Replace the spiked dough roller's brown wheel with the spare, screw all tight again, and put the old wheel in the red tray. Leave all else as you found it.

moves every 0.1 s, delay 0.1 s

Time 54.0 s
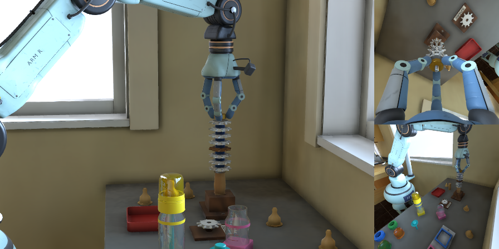C510 R521556607500600500403500475028t500478647i518511647m480512647e449484559

R500500500500556500500m498501500
R500500500500557500500
R500500500500558500500
R500501500500558500500
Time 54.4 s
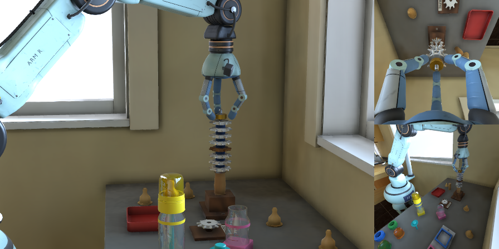C510 R521555607500600500412500548039t500473647i524513647m476514647e449484559

R500500500500557501500
R500500500500558501500
R500500500500558500500
R500500500500557500500
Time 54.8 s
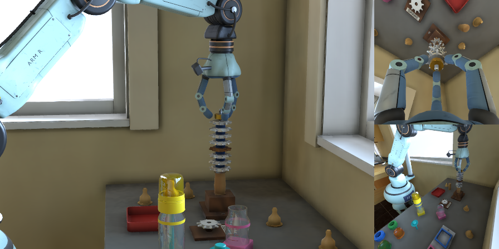C510 R521555607500600500481500598039t500472647i524513647m476514647e449484559

R500500500500558500500
R500500499500559500500
R500500500500558500500
R500500500500558500500
